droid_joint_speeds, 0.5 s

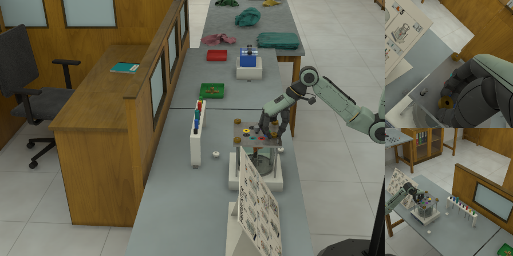R joints 43 -2 129 15 -93 -20, 437 -238 233, 0 0 -100, 95 -31 0, 20, tips 20 37 148, 31 77 150, 8 76 150, -13 48 74. Torso joints 757. Base. Camera 1325 1107 1151, -32 -81 -49, -92 39 -3

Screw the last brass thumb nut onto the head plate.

[-0.01, 0.06, 0.09, -0.01, -0.14, 0.06, 0.95, 0.000, 0.000, 0.000, 0.001, -0.002, -0.002, 0.000, 0.000, 0.000, 0.000, 0.002, -0.008, 0.000, 0.000, 0.000, 0.000]
